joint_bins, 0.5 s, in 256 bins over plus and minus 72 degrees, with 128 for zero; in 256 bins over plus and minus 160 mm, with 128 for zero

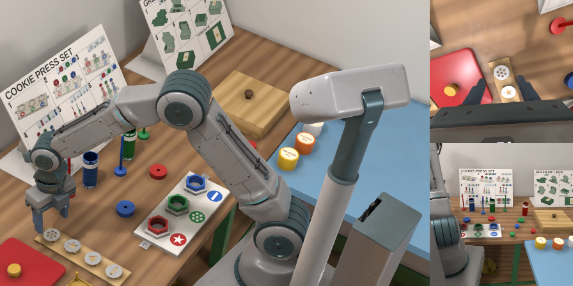R joints -26 36 1 98 -1 45 31, 534 241 76, 0 0 -100, -6 -100 0, 64. Torso joints 532. Base. Camera -344 1019 1367, 39 -65 -65, -78 -61 13

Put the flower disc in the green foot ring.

128 135 128 129 128 120 128 130 128 128 128 128
